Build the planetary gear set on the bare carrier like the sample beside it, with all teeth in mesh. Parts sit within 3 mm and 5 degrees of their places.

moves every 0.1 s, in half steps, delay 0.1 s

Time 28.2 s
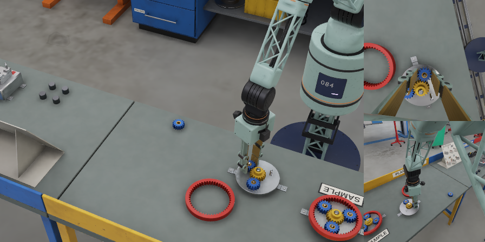C544 R562856560500600500576500566048e604676616

hold
hold
hold
hold
R502494500
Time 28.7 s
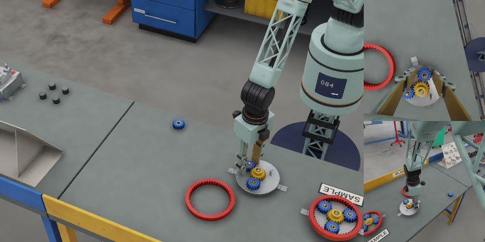C544 R562856560500600500576500565061e604676616

R502480500
R495460507500498500500
R483440516
R462440534500494500500
R440462554502488500500
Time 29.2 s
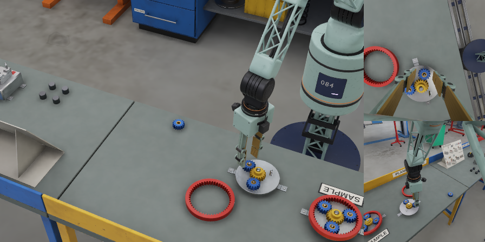C544 R558844563500600499574501567061e605669623

R423486569502482500500
R418498575502482500500
R420500574500482500500
R419502572500482500500
R420502574502482502500
